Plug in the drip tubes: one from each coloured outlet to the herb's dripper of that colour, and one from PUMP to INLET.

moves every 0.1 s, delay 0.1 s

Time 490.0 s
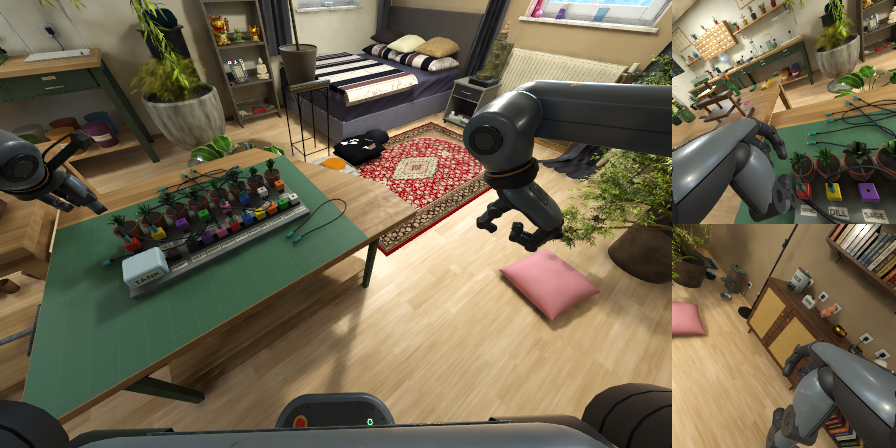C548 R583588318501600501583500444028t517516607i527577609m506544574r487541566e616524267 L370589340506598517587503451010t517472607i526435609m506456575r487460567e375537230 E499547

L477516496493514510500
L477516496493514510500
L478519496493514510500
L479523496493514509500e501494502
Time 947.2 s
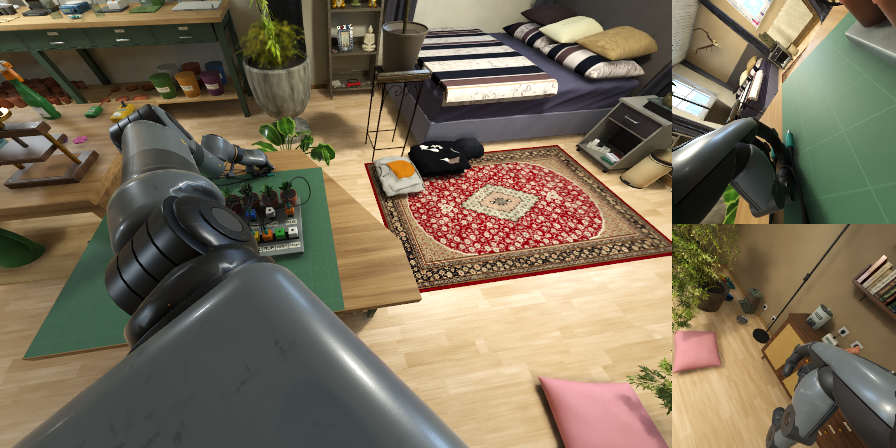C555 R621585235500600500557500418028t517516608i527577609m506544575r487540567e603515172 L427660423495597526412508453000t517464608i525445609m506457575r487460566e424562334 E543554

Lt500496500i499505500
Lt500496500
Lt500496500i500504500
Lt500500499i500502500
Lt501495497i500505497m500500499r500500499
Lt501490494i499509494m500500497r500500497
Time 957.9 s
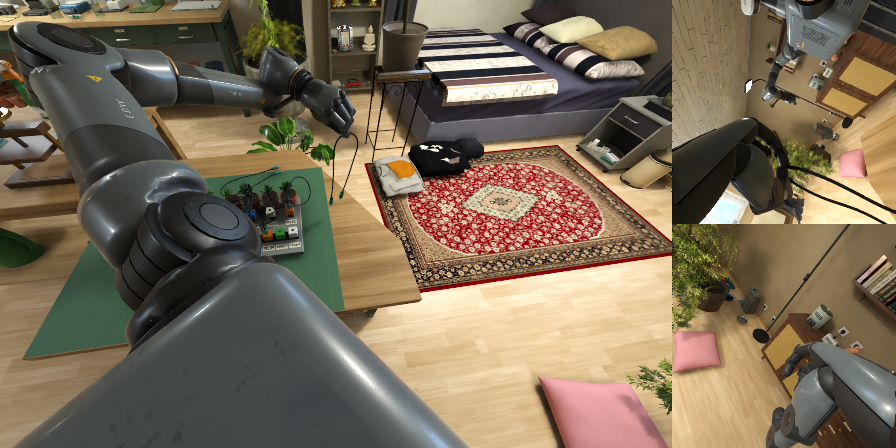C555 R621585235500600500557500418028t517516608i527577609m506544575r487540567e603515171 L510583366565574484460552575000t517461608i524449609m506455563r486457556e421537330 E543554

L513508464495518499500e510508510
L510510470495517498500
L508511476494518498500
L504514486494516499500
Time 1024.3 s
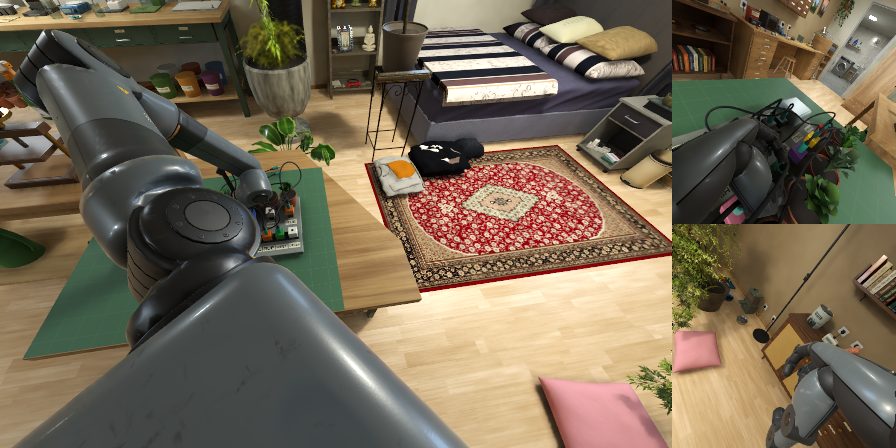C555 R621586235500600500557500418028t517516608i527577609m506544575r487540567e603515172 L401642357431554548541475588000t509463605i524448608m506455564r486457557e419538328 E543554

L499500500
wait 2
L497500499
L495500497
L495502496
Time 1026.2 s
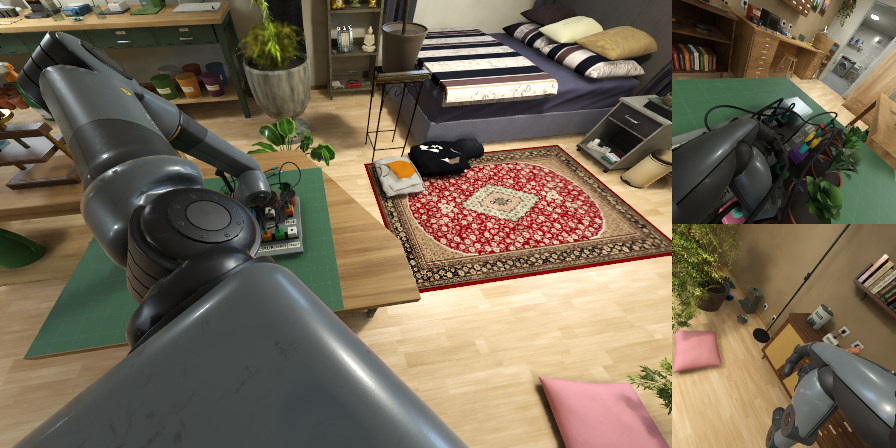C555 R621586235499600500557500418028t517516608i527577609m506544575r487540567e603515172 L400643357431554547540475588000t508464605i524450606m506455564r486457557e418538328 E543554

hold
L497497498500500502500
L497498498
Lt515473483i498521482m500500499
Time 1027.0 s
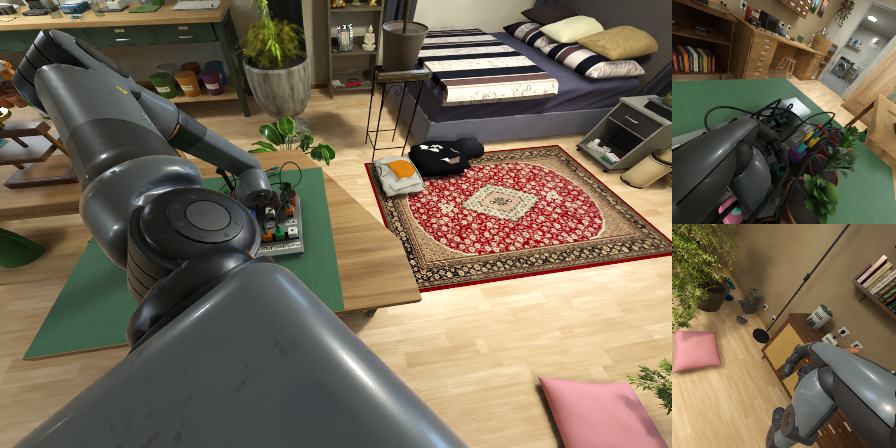C555 R621586235500600500557500418028t517516608i527577609m506544575r487540567e603514172 L401642357430554548541476588000t508463605i524448608m506456567r487458560e419538328 E543554

Lt509507502i501490501r500501505
L499501500500500500500t507506501r500501503
R500500499 L501500500t503503500i500499500
L501500501m500500501
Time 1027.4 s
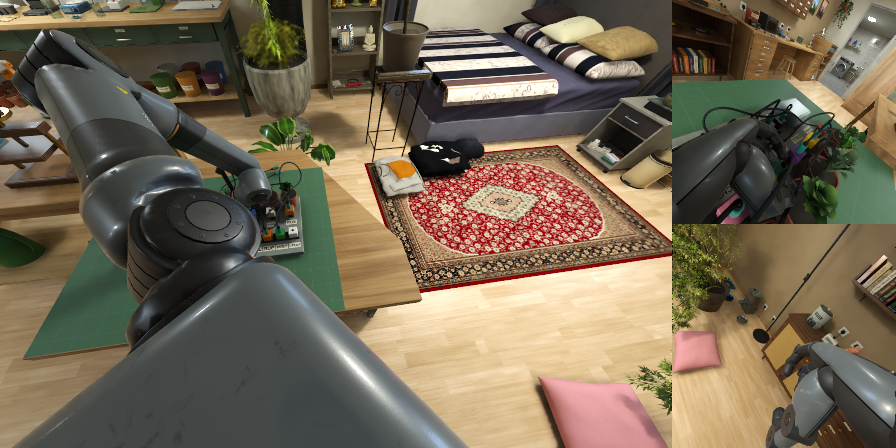C555 R621586235500600500557500418028t517516608i527577609m506544575r487540567e603515171 L400642357430554547541476588007t519470607i526436609m506456574r487460566e419538328 E543554

L501499500t499500500
L502498498499500500500t498499500
L503497497498500499500
L504496496498500499500
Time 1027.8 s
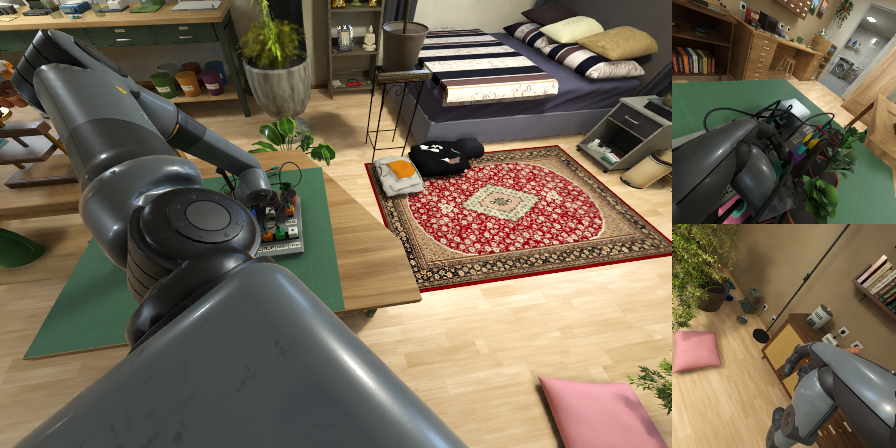C555 R621586235500600500557500418028t517516608i527577609m506544575r487540567e603515171 L401642357431555547541477588007t518470607i525437609m506456575r487460566e418537327 E543554

L503497497
R500500501 L500499498
Lt500499500
hold
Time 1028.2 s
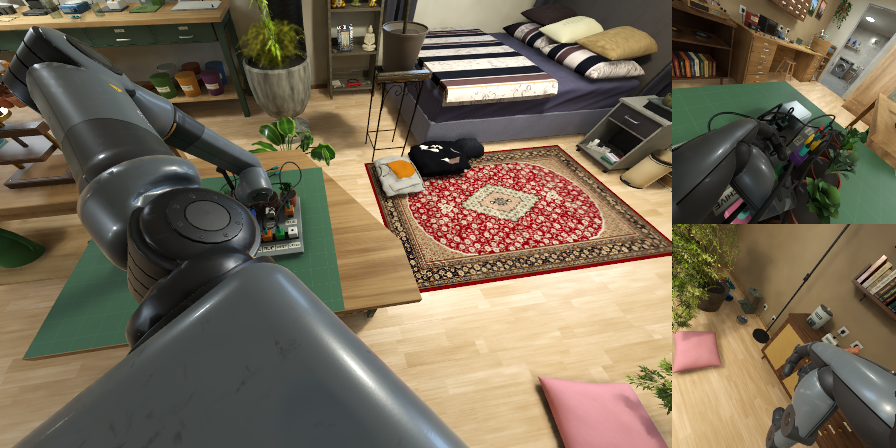C555 R621586235500600500557500418028t517516608i527577609m506544575r487540567e603514172 L402641356431556546541478588007t517470608i525437609m506456575r487460566e418537327 E543554

hold
hold
Lt501500500i500501500
Lt500501500i499505500
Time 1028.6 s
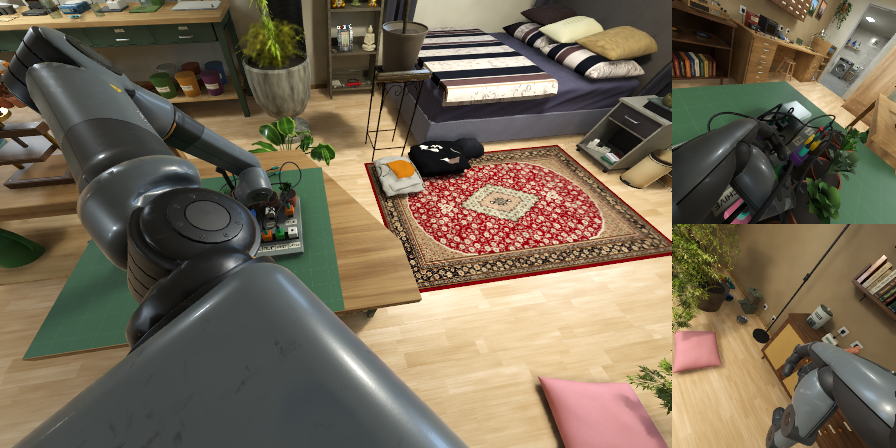C555 R621586235500600500557500418028t517516608i527577609m506544575r487540567e603514172 L402641356431556546541478588007t517470608i525438609m506456575r487460566e418537327 E543554

L501499499
Li500505500
Li499505500
Li499505500
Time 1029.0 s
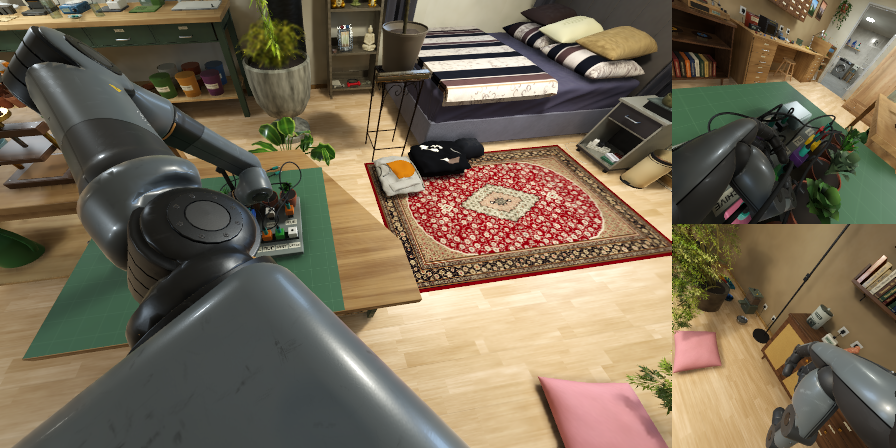C555 R621586235500600500557500418028t517516608i527577609m506544575r487540567e603514172 L402641355431556546541478589005t517471608i525443609m506456575r487460566e418537327 E543554

Li499505500
Lt501495499i500503498m500500499
Lt501490497i499507495m500500497r500500498
Lt502485494i499511492r500500497
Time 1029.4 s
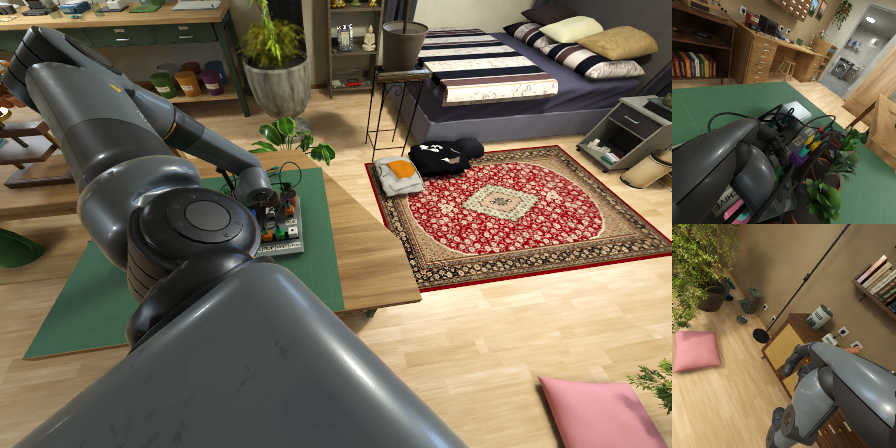C555 R621586235500600500557500418028t517516608i527577609m506544575r487540567e603514172 L402641355431555546541478589003t517470608i525446610m506456575r487460566e418537327 E543554

Lt502486494i499512492m500500497
Lm500500497r500500497
Lt503488495m500500497r500500497
Li499513492m500500497r500500497
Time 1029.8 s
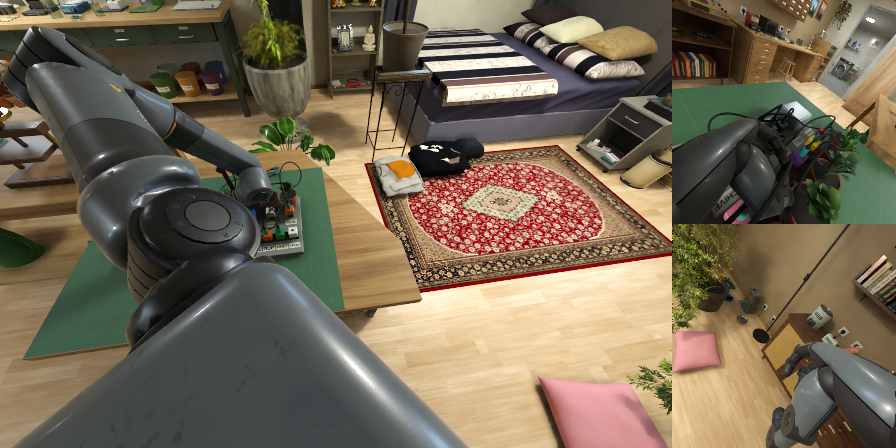C555 R621586235500600500557500418028t517516608i527577609m506544575r487540567e603514172 L402641356431555546541478589000t516467606i525446610m506456570r487460563e418537327 E543554

Lm500500497r500500497
Lt503487495i499514491m500500497
L499500500t504483492i499518487m500500497r500499497
L497501500t504482492m500500497
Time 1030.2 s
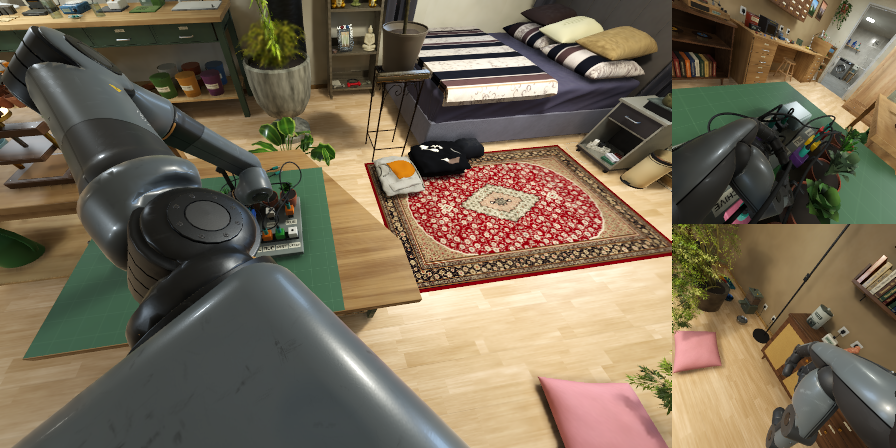C555 R621586235500600500557500418028t517516608i527577609m506544575r487540567e603514172 L402641356431555546541478589000t516467606i525446610m506456567r487460559e418537327 E543554

L497502500i499518486
L498503499m500499498r500499499
L498505499
R499500500 L498507499
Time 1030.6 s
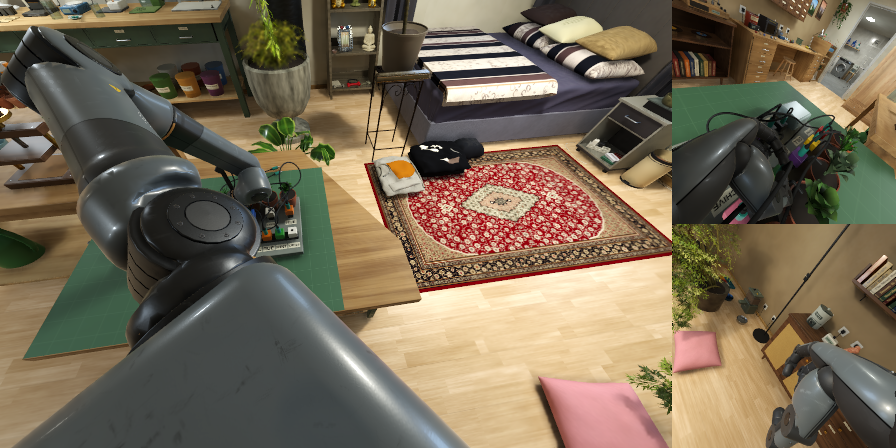C555 R621586235500600500557500418028t517516608i527577609m506544575r487540567e603514172 L401641356431555546541477588000t515467606i524446610m506455564r487458557e418537327 E543554

hold
hold
hold
L497506500t505479490i498520484r500499500
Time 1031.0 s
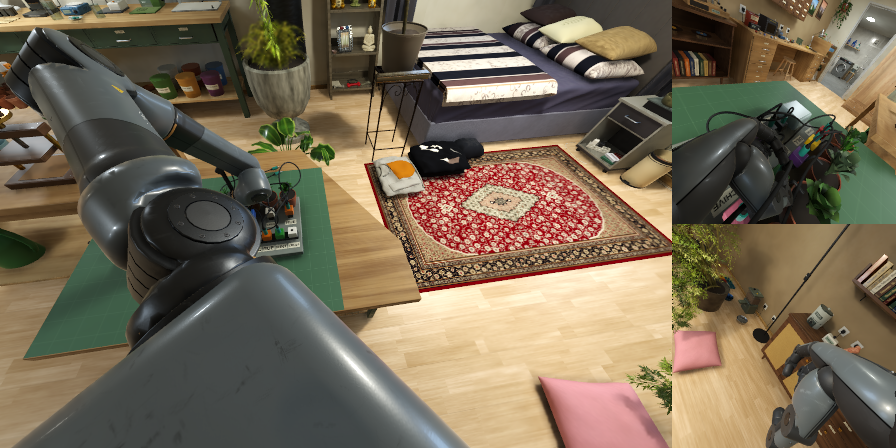C555 R621586235499600500557500418028t517516608i527577609m506544575r487540567e603515172 L401641356431555546541477588000t515467606i524446610m506455563r487458557e418537328 E543554

L496507499t505478489i498521483
L496509499t506477489
L496510499
L496510499t506477488
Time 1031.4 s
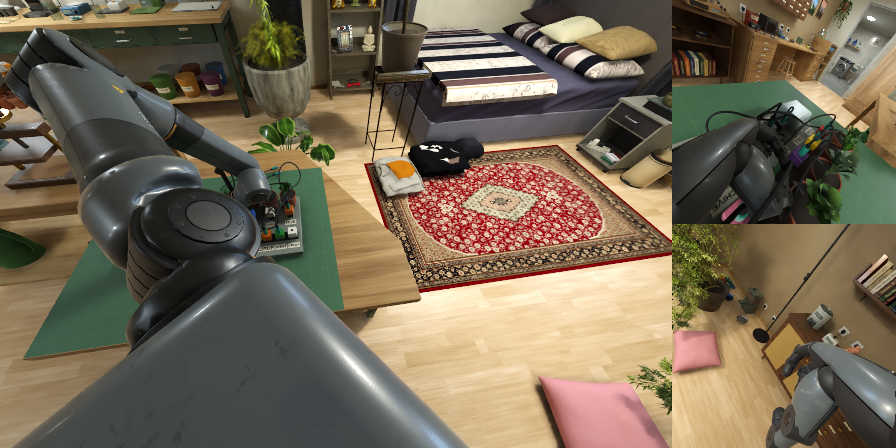C555 R621586235499600500557500418028t517516608i527577609m506544575r487540567e603515172 L400642356431556546541477588000t515467606i524447610m506455563r486457557e418538328 E543554

L496510498
hold
hold
hold
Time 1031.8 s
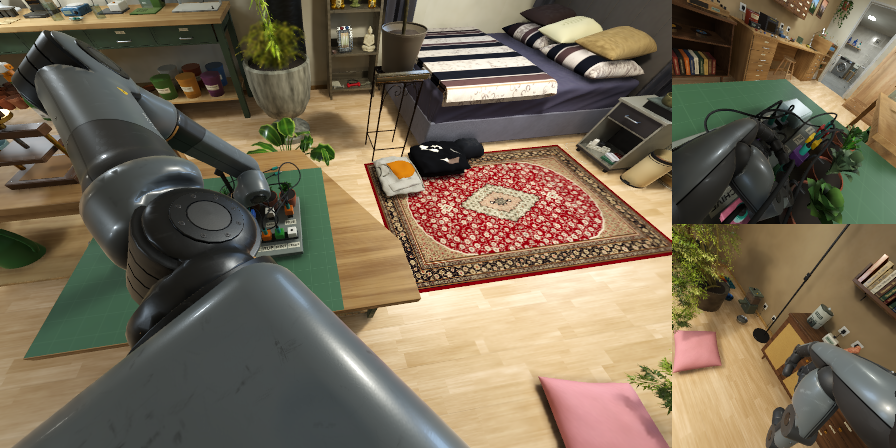C555 R621586235499600500557501418028t517516608i527577609m506544575r487540567e602515172 L399643356431555546541477588000t516468606i524447609m506455563r486457557e418538329 E543554

L498504500t505478490i499518485m500501501
L499501500t503487496i499508493m500501505r500502504
L499500500t502498500i500496498m500499507r500502507
L499500500500500501500t502502501i501491500m500500509r500500507
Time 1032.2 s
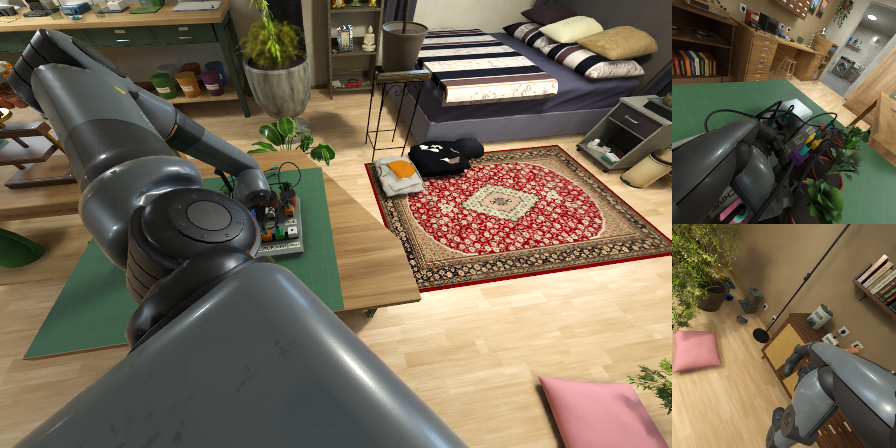C555 R621586235500600500557500418028t517516608i527577609m506544575r487540567e603514172 L400643356431556546541477588000t515467606i524447609m506456566r487458559e418537327 E543554

L498499499i501491500m500501507r500500506
L498496499t502502502r500501504
L501492498i500498500
L503486497t502500500i500501500
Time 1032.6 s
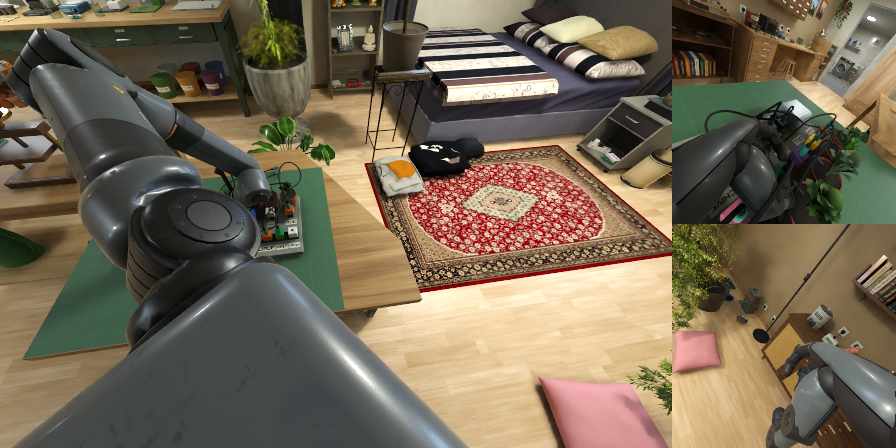C555 R621586235500600500557500418028t517516608i527577609m506544575r487540567e603514171 L401641355431556546541478589007t517470608i525437609m506456575r487459566e417537326 E543554

L505478496
L506472496t501499500
R501500499 L505481498
L502493500
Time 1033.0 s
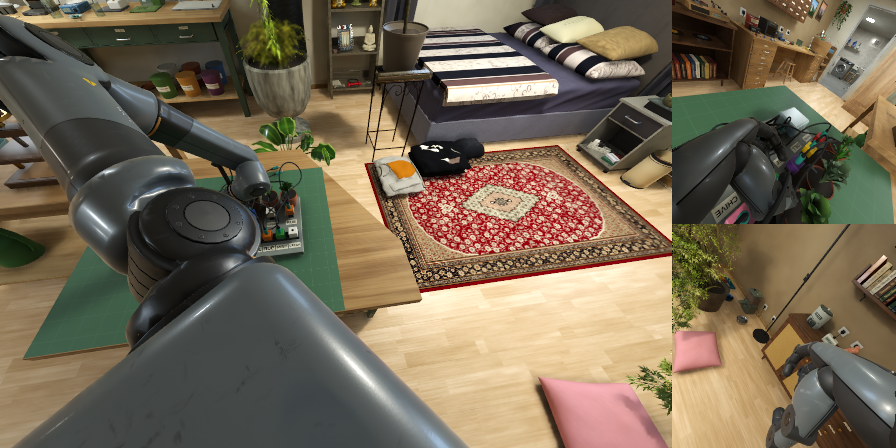C555 R621586235500600500557500418028t517516608i527577609m506544575r487540567e603515172 L403632354431556546541477588006t518470608i525438609m506456575r487460567e414532321 E543554

R500500500
Lt500499499
hold
R500500500 L499500499
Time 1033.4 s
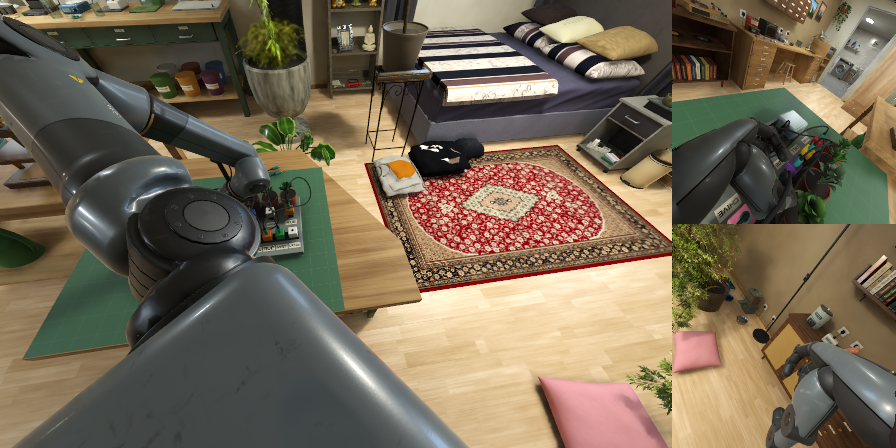C555 R621586235500600500557500418028t517516608i527577609m506544575r487540567e603515171 L403632354431555546541478588005t518469608i525439609m506456575r487460567e414532321 E543554

hold
hold
hold
L503481490t499502499i500498500
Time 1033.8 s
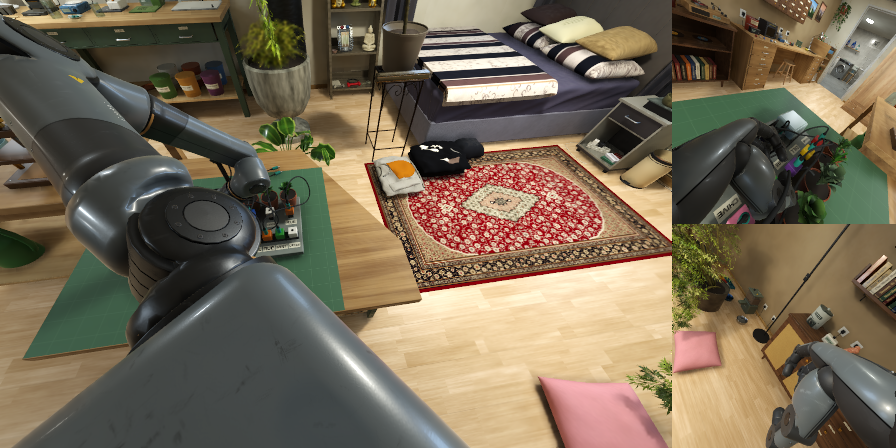C555 R621586235500600500557500418028t517516608i527577609m506544575r487540567e603515171 L403632354431555546541478588005t518468608i525439609m506456575r487460567e414532321 E543554

L505461482
L502451489499501500500t500503500e480483459
L498452504497503499500e484489463
L495463517493506496500
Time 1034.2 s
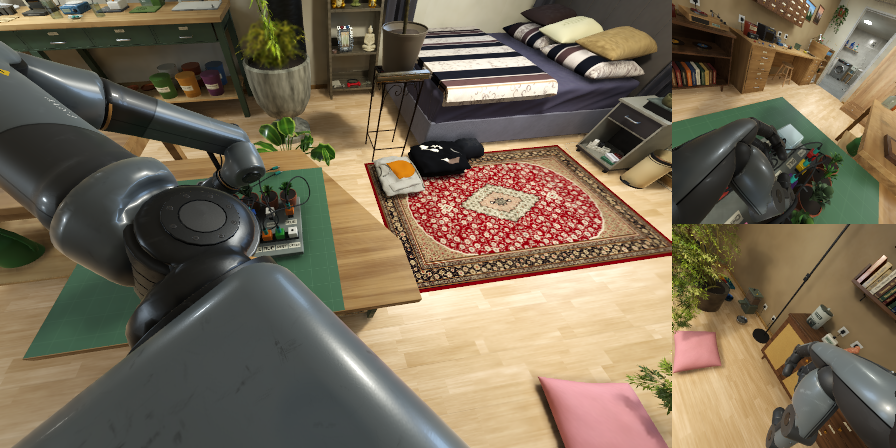C555 R621586235500600500557500418028t517516608i527577609m506544575r487540567e603515172 L403613351433557547543479588008t517471607i525437609m506456575r487460567e406525306 E543554

L492477526489510495500t500500501
L491486529488512494500t500499500
L492491526488512493500
L493493524488512493500
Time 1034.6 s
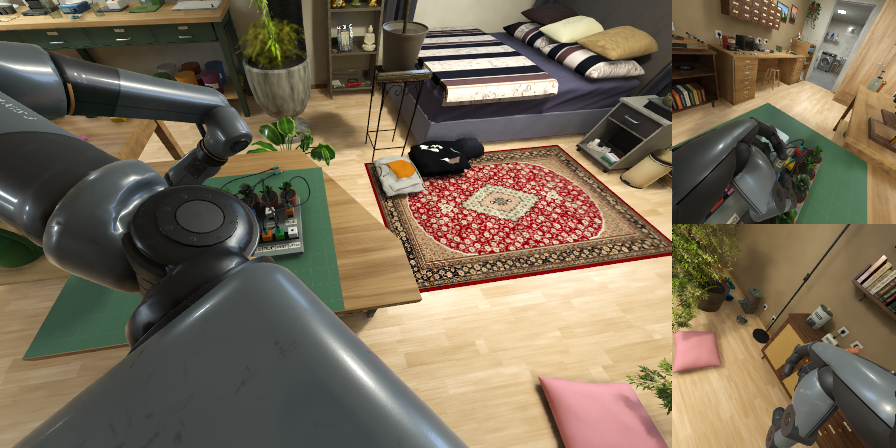C555 R621586235500600500557500418028t517516608i527577609m506544575r487540567e603514171 L401606362446571545555489583008t517471608i525437609m506456575r487460567e405523301 E543554

L493495523488512494500
L493497523488512494500
L493499522488512493500
L493501522488512493500
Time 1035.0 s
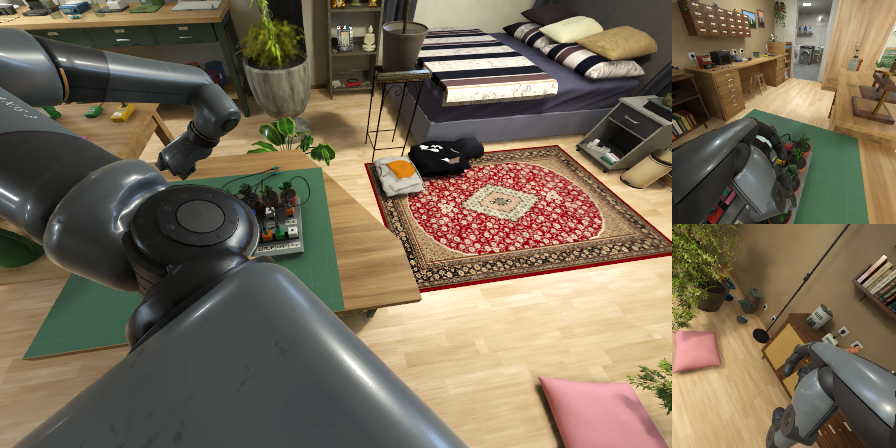C555 R621586235500600500557500418028t517516608i527577609m506544575r487540567e603515171 L398605372462584538568497573008t517471607i525437609m506456575r487460567e406524302 E543554

L493503521489512493500
L494506520489512493500
L494509520488512493500
L494511520488512493500
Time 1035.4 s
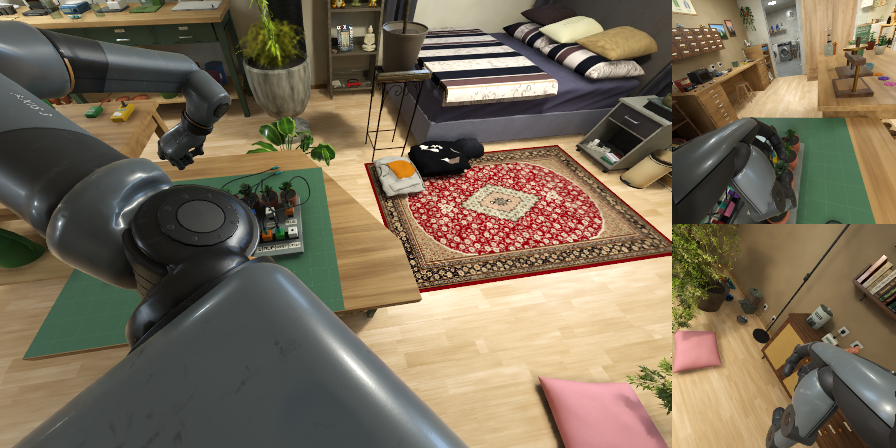C555 R621586235500600500557500418028t517516608i527577609m506544575r487540567e603515172 L396608381477593528580501560008t517471607i525437609m506456575r487460567e408525308 E543554

L493512520488512494500
L493513521488512494500
L493515522488512493500
L493520522489512493500
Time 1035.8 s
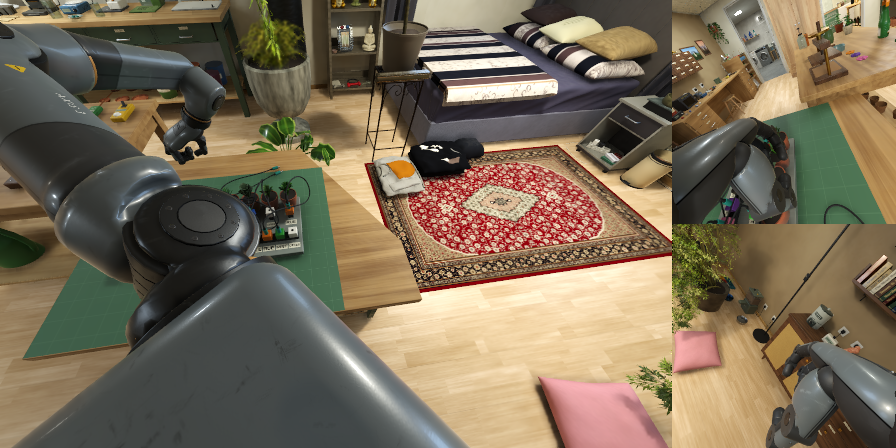C555 R621586235500600500557500418028t517516608i527577609m506544575r487540567e603515172 L394614390491599512589503545008t517471607i525437609m506456575r487460567e412529316 E543554

L493525522490511494500
L494534520492508495500
L496543516495505497500
L497550511
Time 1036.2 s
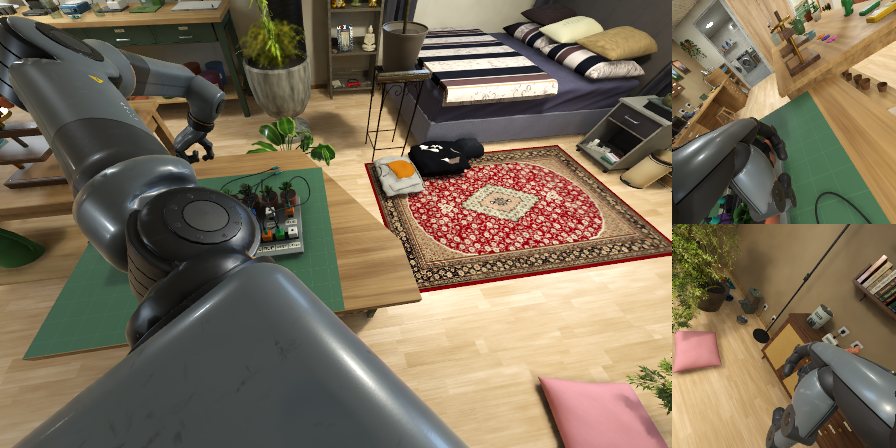C555 R621586235500600500557500418028t517516608i527577609m506544575r487540567e603515171 L392629398500600500594500533008t517471607i525437609m506456575r487460567e420537329 E543554

L498548507e519526520
L499530503e513516513
hold
hold
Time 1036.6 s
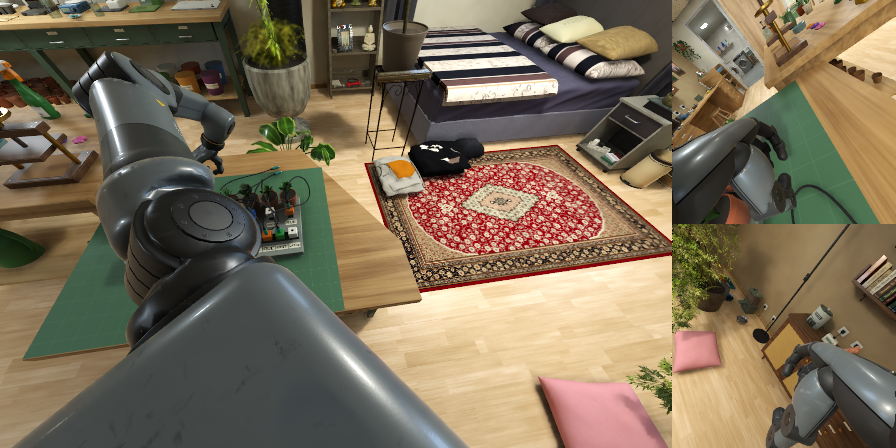C555 R621586235500600500557500418028t517516608i527577609m506544575r487540567e603515171 L391643399500600500594500533008t517471607i525437609m506456575r487460567e425545334 E543554

hold
L500500500
hold
L502509498
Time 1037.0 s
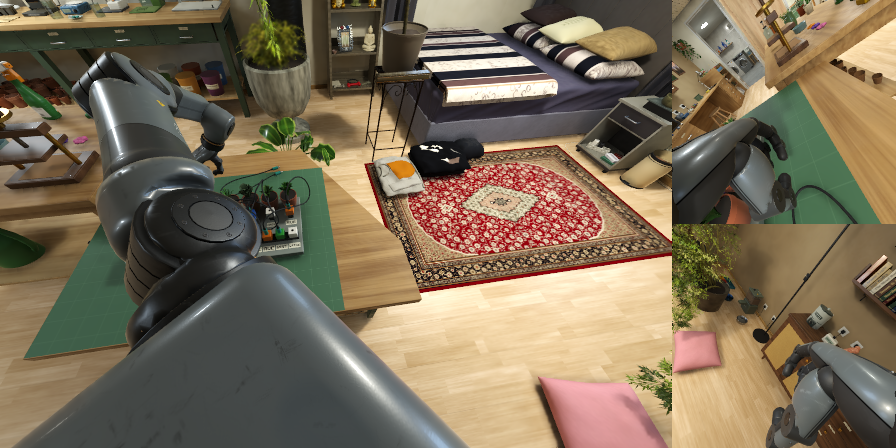C555 R621586235500600500557500418028t517516608i527577609m506544575r487540567e603515172 L391643400500600500594500533008t517471607i525437609m506456575r487460567e425545334 E543554

L504523494500501500500
L505531494
L503531498
L501526500
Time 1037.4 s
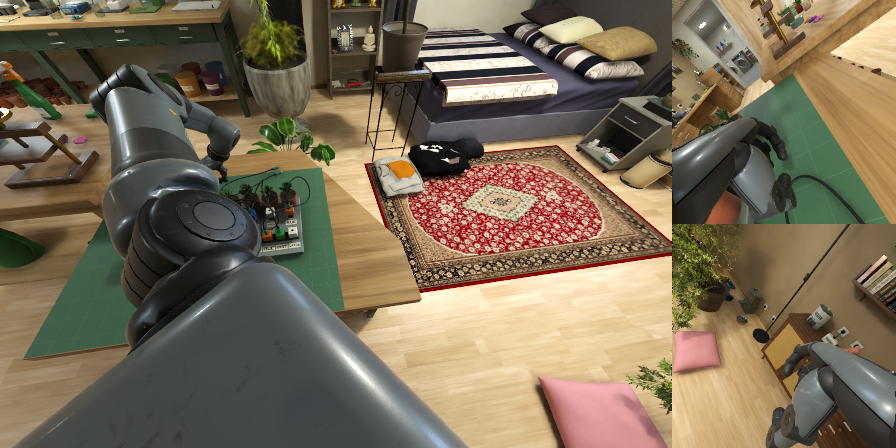C555 R621586235500600500557500418028t517516608i527577609m506544575r487540567e603515172 L392654398500600500595500532008t517471607i525437609m506456575r487460567e427551337 E543554

L500519500
L500512500
L500507500
L500504500
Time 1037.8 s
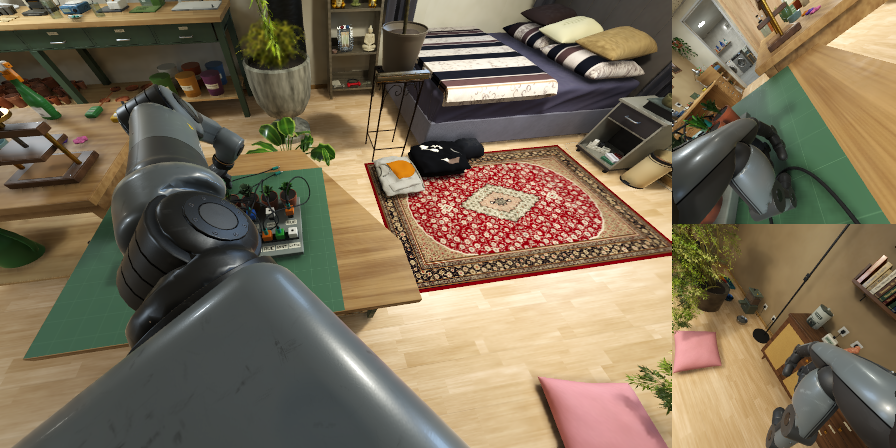C555 R621586235500600500557500418028t517516608i527577609m506544575r487540567e603515172 L392660398500600500595500532008t517471607i525437609m506456575r487460567e429557338 E543554

L500501500
hold
hold
L500501500
L500503500
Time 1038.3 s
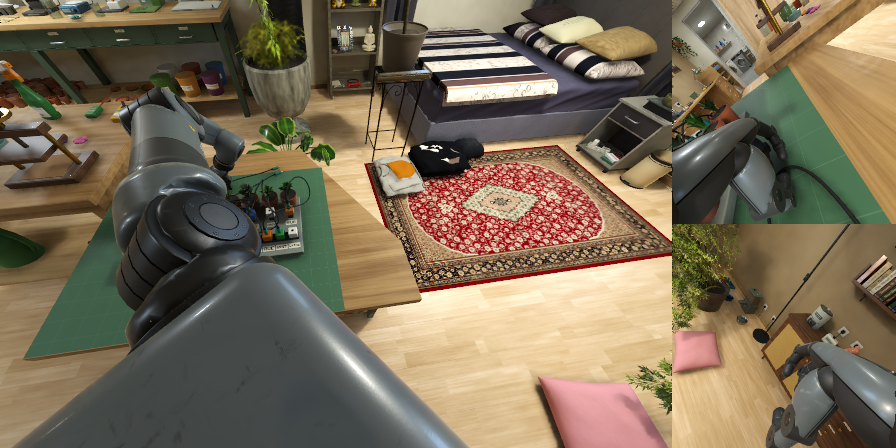C555 R621586235500600500557500418028t517516608i527577609m506544575r487540567e603515172 L392661398500600500595500532008t517471607i525437609m506456575r487460567e429557338 E543554

hold
hold
Lt501499500i500502500
Lt501494498i500506497m500500497r500500497
Lt501490496i499510495
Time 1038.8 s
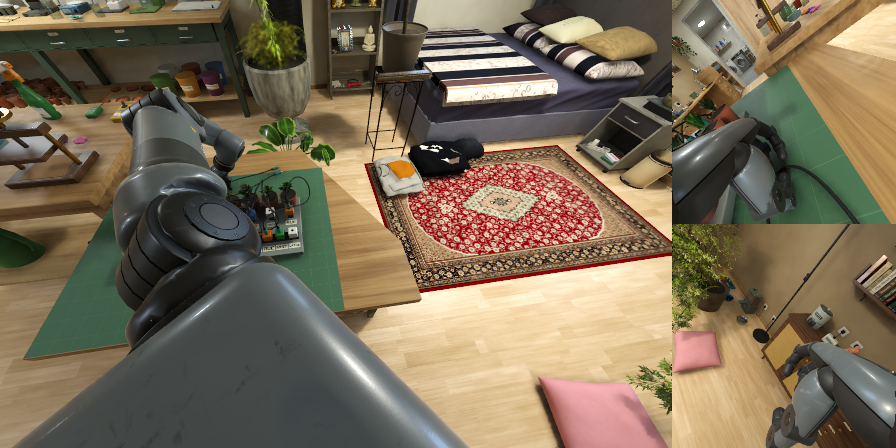C555 R621586235500600500557500418028t517516608i527577609m506544575r487540567e603515172 L392661398500600500595500532005t518469607i525439608m506456574r487460566e429557338 E543554

R500500500 Lt501489496i499510495m500500497r500500497
Li500507498m500500497r500500497
Lt499507504i500495505m500500499r500500499
Lt499503504i500499505m500500504r500500504
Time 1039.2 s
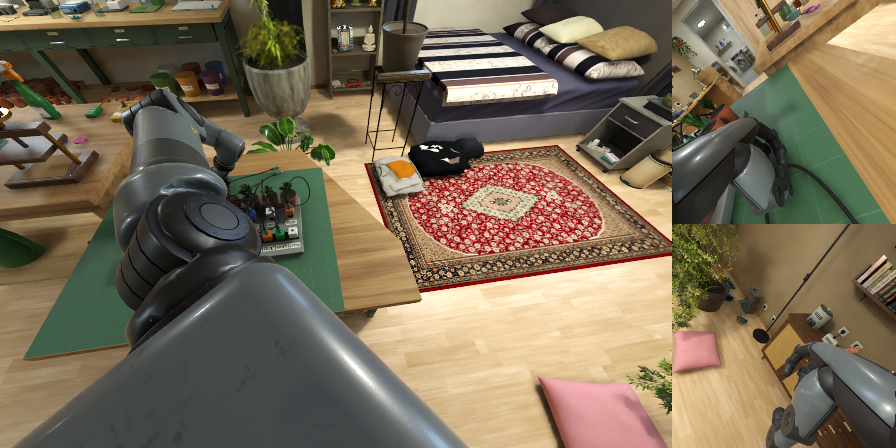C555 R621586235500600500557500418028t517516608i527577609m506544575r487540567e603515172 L392662398500600500595500532000t518461604i525447605m506456570r487460562e430558338 E543554

Lt499500503i500500504
Lt500496501i500501503r500500503
L500502500500500499500t500495501i500502502
Lt500496500i500503501
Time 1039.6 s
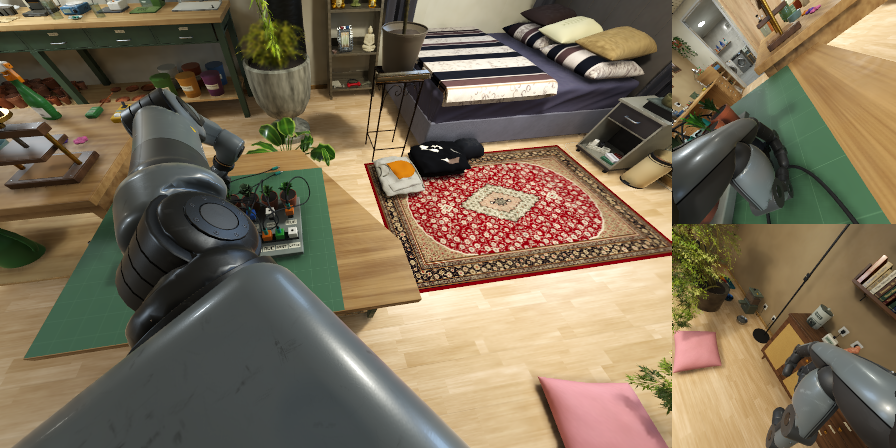C555 R621586235500600500557500418028t517516608i527577609m506544575r487540567e603515172 L392661398500600500595500532000t517461608i524449607m506456575r487460567e429557338 E543554

L501503500t500495500
L500501500t500495499i500503500
Lt501494499i500503500
Lt501494499i500504499
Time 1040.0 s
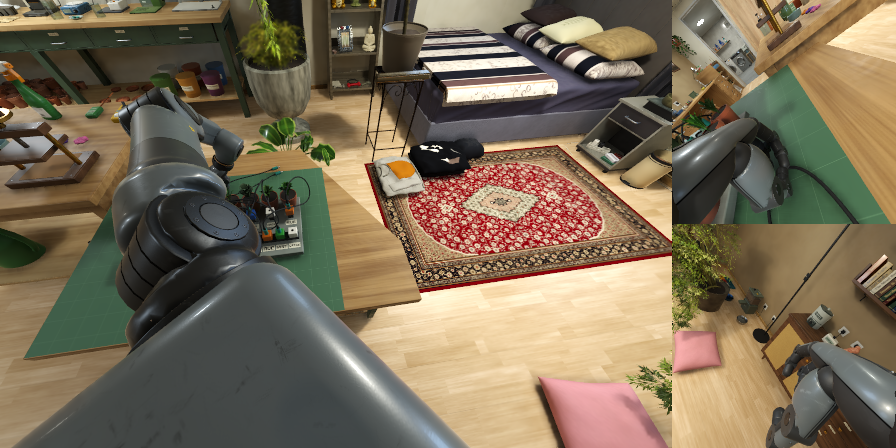C555 R621586235500600500557500418028t517516608i527577609m506544575r487540567e603515172 L392661398500600500595500532000t516460609i524450609m506456575r487460567e429557338 E543554

Lt502494496i500504498m500500499r500500499
Lt502489493i499509494m500500497r500500497
L500500500500499500500t503485491i499512492
L501493500500498499500m500500497r500500497
